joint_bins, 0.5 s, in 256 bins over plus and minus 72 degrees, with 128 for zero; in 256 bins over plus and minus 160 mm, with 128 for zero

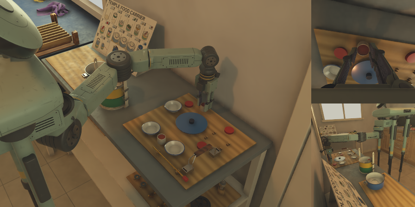R joints -32 97 95 63 82 89 -40, 877 3 823, 0 0 -100, 15 -99 0, 34. Torso joints 613. Base. Camera 36 -776 1742, 46 63 -63, 80 -59 0

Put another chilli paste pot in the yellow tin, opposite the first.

128 131 127 128 126 130 128 63 128 128 128 128
